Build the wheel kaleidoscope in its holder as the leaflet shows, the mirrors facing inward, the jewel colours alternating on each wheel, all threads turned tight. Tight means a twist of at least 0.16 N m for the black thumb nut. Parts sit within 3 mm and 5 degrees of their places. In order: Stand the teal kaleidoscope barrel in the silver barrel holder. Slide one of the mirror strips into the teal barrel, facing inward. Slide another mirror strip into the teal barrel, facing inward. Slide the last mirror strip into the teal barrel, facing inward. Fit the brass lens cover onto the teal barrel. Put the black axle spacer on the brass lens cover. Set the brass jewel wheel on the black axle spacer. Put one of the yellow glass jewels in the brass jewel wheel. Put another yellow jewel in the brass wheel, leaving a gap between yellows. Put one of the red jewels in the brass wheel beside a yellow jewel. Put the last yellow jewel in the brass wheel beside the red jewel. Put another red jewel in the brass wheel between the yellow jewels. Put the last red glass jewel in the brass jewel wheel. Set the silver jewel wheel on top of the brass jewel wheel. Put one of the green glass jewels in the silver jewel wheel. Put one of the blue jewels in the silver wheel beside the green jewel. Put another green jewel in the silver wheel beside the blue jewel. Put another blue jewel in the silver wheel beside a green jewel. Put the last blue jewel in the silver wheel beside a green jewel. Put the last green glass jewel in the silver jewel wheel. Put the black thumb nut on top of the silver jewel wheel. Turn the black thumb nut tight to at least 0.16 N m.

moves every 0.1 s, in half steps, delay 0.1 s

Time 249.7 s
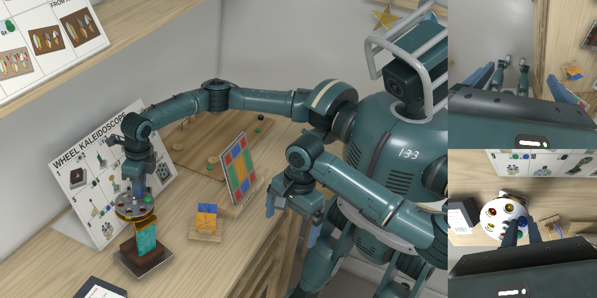C536 R459733513500600498527501596021e509688568 L553704453501600500431500573110e614665412

hold
hold
R500500500502500500510
R500500500502500500505
R500500500500500500500
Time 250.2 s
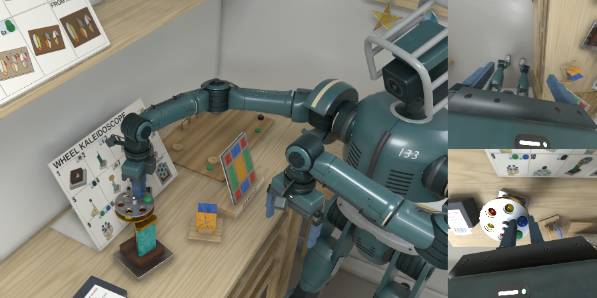C536 R459734513500600499527501596028e509688568 L553704453501600500431500573110e614665412

hold
hold
hold
R500496500500500500507
R501484502
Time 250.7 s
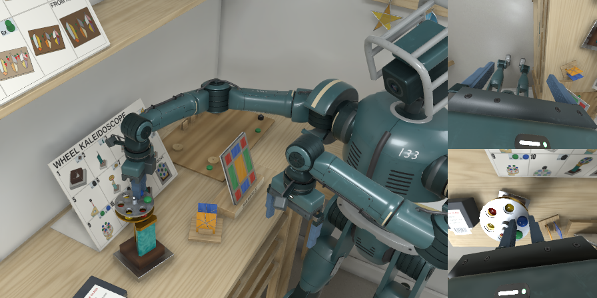C536 R459734513500600499527501596026e509688568 L553704453501600500431500573110e614665412

R505474512500496500500
R524480545500484500500
R543492583500472500500
R554500604500466500500
